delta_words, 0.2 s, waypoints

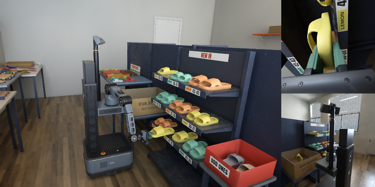R 127 840 1533, 92 3 39, -2 100 -2, 23. Base. Camera 1375, 1 27 96, 100 -3 0

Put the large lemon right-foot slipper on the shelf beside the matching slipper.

R right 43 down 4 away 19 tipaway 1 close 22 B500500500
